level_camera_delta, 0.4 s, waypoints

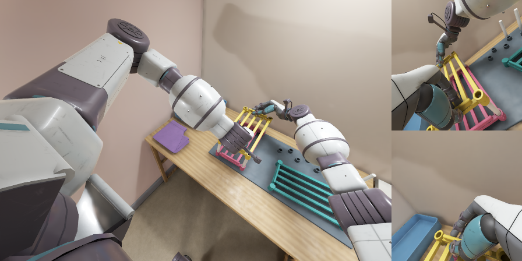R 366 598 680, -76 59 27, 39 8 92, 7, tips 22 43 153, 31 70 154, 6 70 155. L 208 589 411, -4 99 15, -62 9 -78, 5, tips 21 -46 153, 29 -71 154, 6 -71 154. Base. Camera 761, 0 75 66, 100 0 0

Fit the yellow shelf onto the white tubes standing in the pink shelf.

R500496500500500500504t500497500i500504500m500505500 L500496499500500500505t500504500i500496500m500496500
